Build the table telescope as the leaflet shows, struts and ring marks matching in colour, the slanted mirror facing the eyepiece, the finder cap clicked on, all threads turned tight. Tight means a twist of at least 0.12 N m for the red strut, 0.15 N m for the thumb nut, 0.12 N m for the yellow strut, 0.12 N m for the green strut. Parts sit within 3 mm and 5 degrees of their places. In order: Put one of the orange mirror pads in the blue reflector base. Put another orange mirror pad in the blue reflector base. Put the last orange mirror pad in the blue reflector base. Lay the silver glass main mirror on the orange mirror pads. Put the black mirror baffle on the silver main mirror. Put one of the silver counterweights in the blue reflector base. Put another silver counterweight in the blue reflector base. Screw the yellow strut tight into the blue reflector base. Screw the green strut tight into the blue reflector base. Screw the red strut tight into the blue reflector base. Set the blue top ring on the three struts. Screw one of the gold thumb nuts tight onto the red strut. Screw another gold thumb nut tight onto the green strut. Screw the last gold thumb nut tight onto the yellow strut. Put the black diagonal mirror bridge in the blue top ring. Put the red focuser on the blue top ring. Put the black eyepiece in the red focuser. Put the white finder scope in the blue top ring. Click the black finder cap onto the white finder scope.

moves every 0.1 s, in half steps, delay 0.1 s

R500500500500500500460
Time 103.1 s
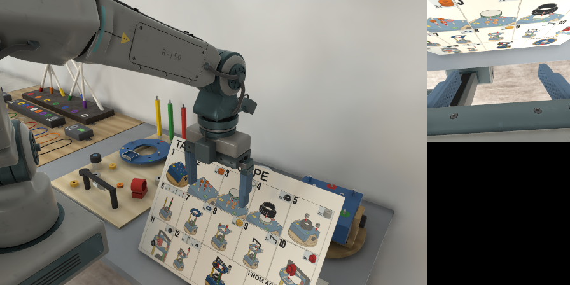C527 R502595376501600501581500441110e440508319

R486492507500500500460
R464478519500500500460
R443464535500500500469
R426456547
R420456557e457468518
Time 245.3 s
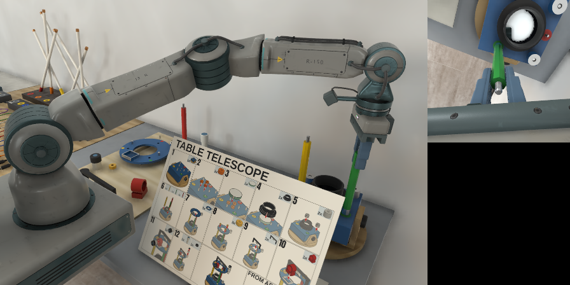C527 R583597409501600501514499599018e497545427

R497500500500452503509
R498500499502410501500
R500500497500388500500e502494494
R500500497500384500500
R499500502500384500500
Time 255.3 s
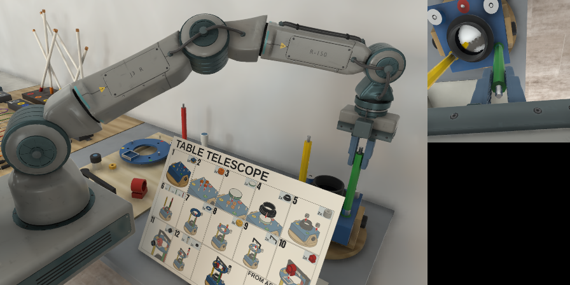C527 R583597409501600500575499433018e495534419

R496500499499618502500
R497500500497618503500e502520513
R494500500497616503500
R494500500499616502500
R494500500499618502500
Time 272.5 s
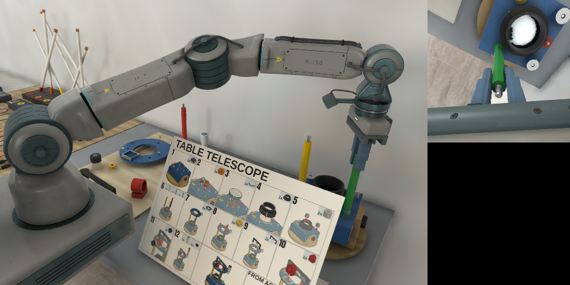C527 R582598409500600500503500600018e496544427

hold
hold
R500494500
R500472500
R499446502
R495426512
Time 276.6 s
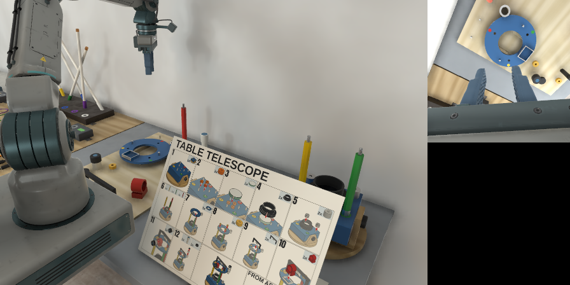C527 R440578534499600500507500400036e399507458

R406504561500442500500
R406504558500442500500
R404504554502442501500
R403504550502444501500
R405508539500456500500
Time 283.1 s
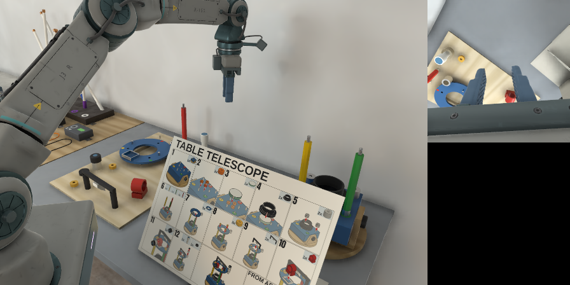C527 R508581477499600500517501401036e448521413

B550504578
B547504575
B544503570
R500500500 B540503562
B535502553
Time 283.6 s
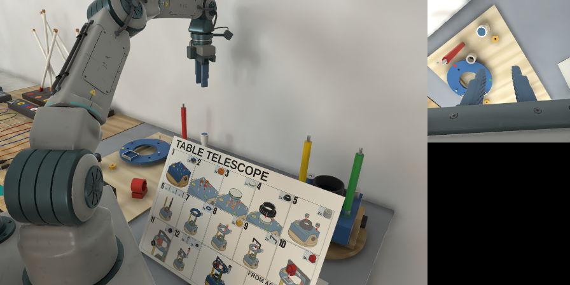C527 R487581510499600500544501410036e448521432

B529502545
R501498498 B522501534
B516501524
B508501512
R504498497
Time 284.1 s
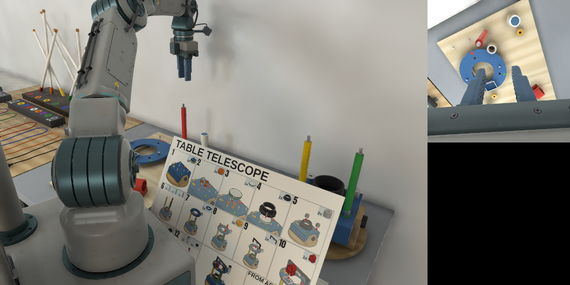C527 R473581526499600500557500418036e447521442

hold
hold
hold
hold
hold
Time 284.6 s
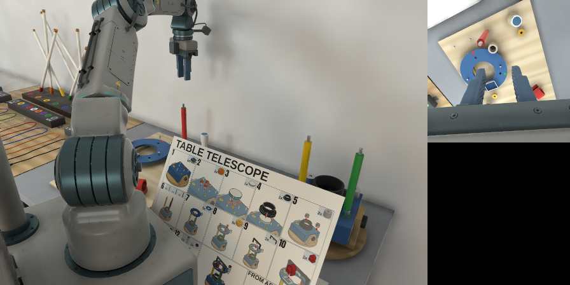C527 R473581526499600500558501418036e447521442

hold
hold
R501504512 B500500500
R499514524
R500538534
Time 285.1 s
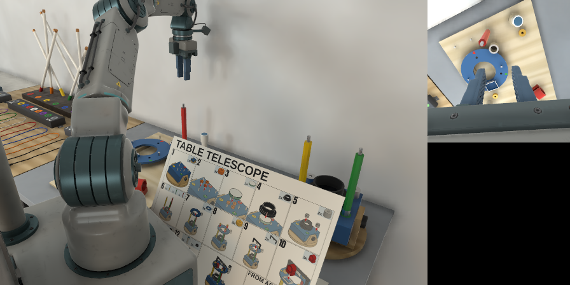C527 R473581527499600500558501418036e447522443

R500562536
R499572533501498498500
R499568529
R499554520
R501538512
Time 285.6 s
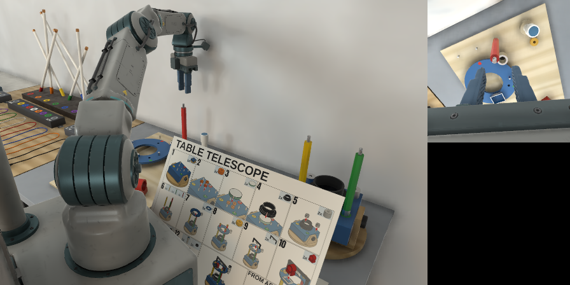C527 R473597536500600500559500419036e451535450

R500520504
R500506500
hold
hold
R496524500502502501500
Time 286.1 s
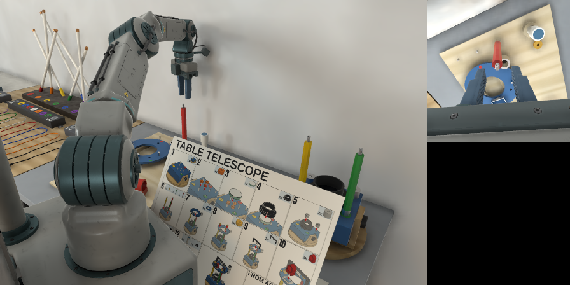C527 R473601537500600500559500419036e451538451

R491548500
R491564500
R496566500
R501562498
R501550498
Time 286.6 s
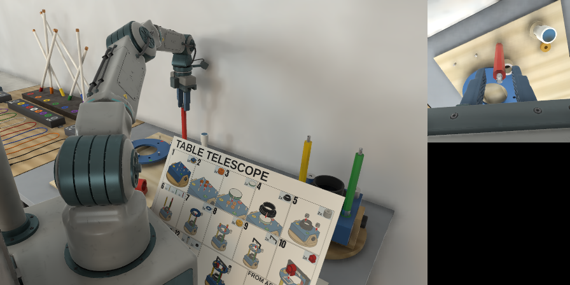C527 R471614537499600501558501418036e449541452

R500530500
hold
hold
hold
hold
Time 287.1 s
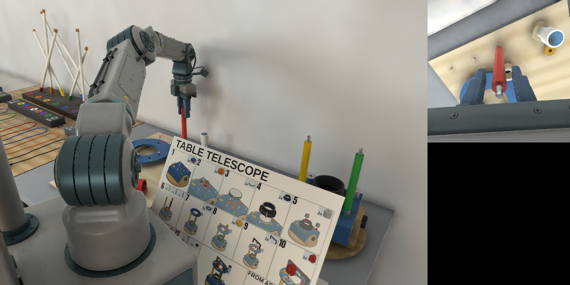C527 R471620537499600501558501418036e449544453

R501498498501500498473
hold
R500498500
hold
R502496501
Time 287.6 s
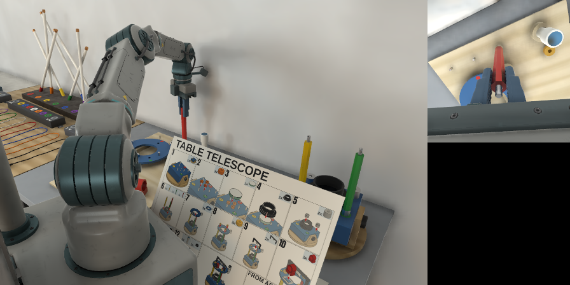C527 R471619537500600502558501418018e448543453

R500474500
R502446496
R510420489500498500500e500464487
R522408480500496500500e503452481
R537410467499494502500e510442471
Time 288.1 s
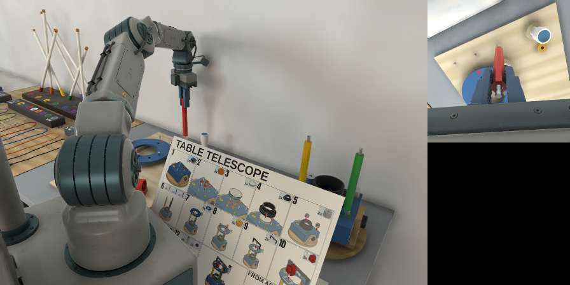C527 R473607535500600501559501419018e449539451

R553418453499494502500e513434466
R565430444500492500500
R570442437500492500500
R575454433500492500500
R579462430500492500500
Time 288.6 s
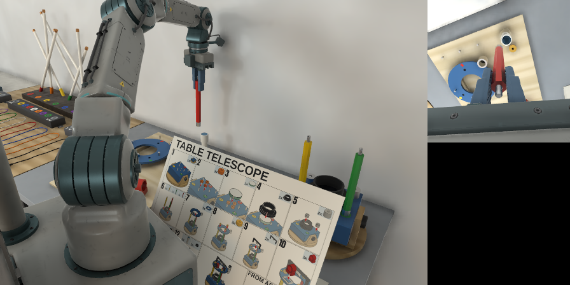C527 R488589522500600502564502423018e452522443

R581468429498492499500
R581472429498492499500
R581478429500492500500e525466468
R582482428500492500500
R582486428500492500500
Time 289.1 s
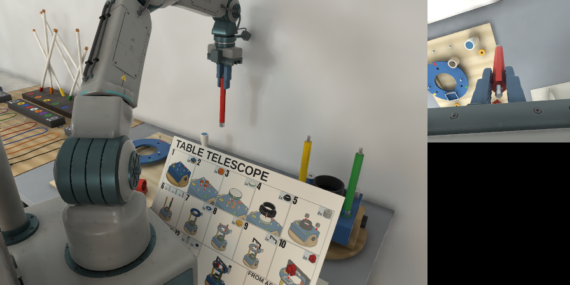C527 R509581503500600502569502428018e459509432

R582488428500492500500
R582492428500490500500
R582494428498490499500
R584498429498492499500
R582500428500492500500e536494483
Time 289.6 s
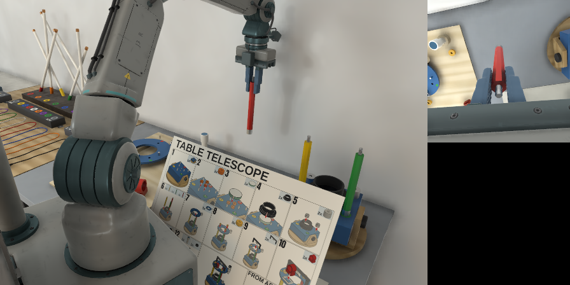C527 R531579484500600501575501434018e468503425

R583502426500492500500
R583502426500492500500
R585506427500492500500
R582508428500492500500
R582512428498492499500
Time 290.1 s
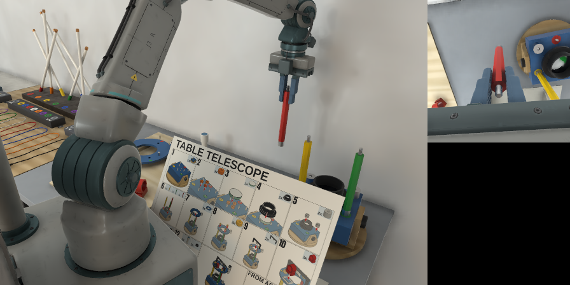C527 R554580465499600501580501440018e480502419

R581514429498492499500e548514489
R582518428500492500500e550518490
R581520429501492498500
R574528435501494498500
R564532445500496500500
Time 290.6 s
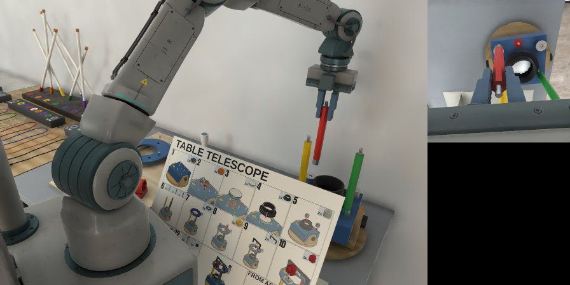C527 R575585446500600501584501446018e493506416

R542538461500498500500
R523536481
R505522494
hold
hold
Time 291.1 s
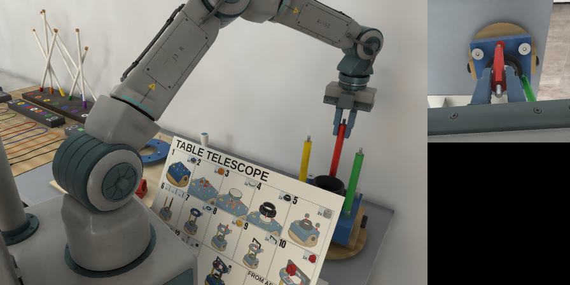C527 R583593439500600501585501447018e502511414

hold
R500500500
R503502499
R505506498
R505508498
R503508499
R501508498
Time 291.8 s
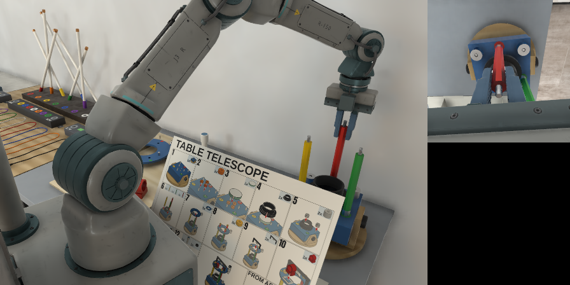C527 R584594439500600501585501447018e503511414

R500510500
R500510500
R500510500
R500510500
R500508500
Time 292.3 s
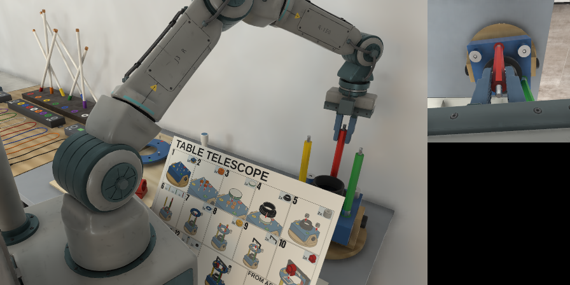C527 R584597439500600501585501447018e503512415

R501500498
hold
hold
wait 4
R503500499500508500500
R501500498499548502500
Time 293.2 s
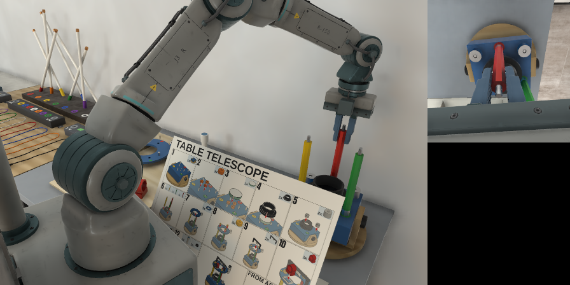C527 R584597439500600501585500447018e503512415

R501500498499594502500
R501500498499618502500
R501500498499624502500e488520532
R499500497497624501500
R499500497497624501500
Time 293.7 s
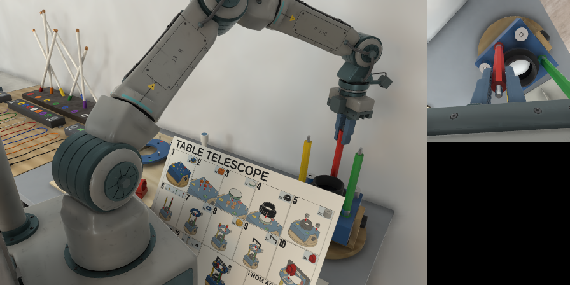C527 R584597439501600501523501403018e501515420

R499500497498622499500
R499500497498622499500e489526530
R501500498498622499500
R500500500497622501500
R501500498498624499500
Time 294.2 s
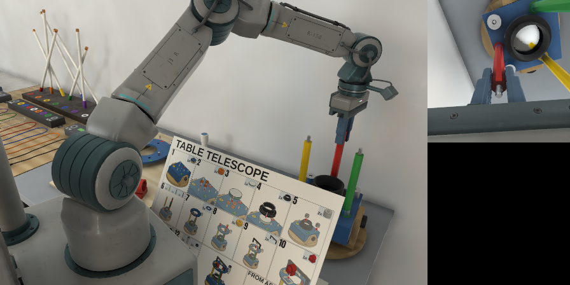C527 R584597438500600500423500437018e498521427

R500500500498624499500e496530529
R502500501497622501500
R502500501497622501500
R503500499497622501500e498532521
R503500499498622499500
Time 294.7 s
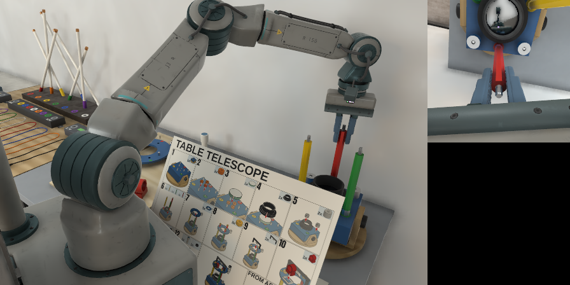C527 R583597438500600500409500542018e497527433

R503500499497624501500
R503500499497616501500e502528514
R503500499498574499500
R504500497498528499500
hold
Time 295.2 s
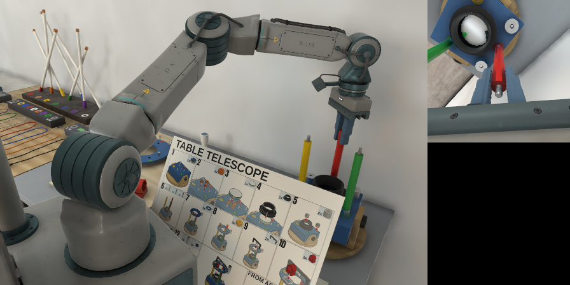C527 R583597439499600500484500599018e496534438

hold
R500500500500500500500
hold
hold
hold
R504500497500448500510
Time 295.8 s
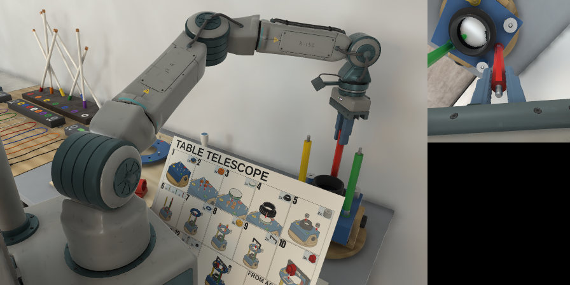C527 R583597439499600500486500599018e496534438

R504500497500398500509
R504500497500378500500e504476484
R501500498503378499500
R500500500503376499500
R500500500500376500500e503476481
